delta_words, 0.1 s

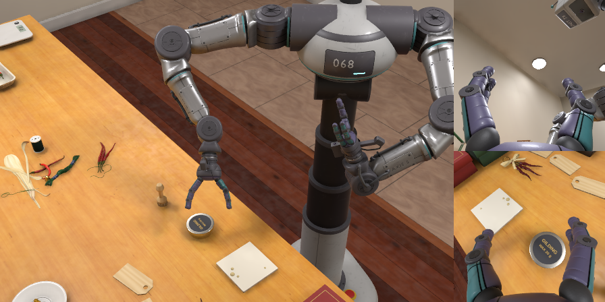R -77 894 858, -4 64 -77, -100 2 7, 82, tips 0 -47 96, 8 47 97, -8 46 97. L 201 666 880, -35 -93 11, 16 6 98, 76, tips 0 44 96, 8 -43 97, -8 -43 97. Camera 994, -3 65 76, 100 4 0

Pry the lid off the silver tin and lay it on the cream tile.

R left 15 down 25 away 25 tipaway 6 cw 3 tipleft 4 close 1t500501500i500500500m500500500 L right 0 open 1t500500500i500500500m500500500
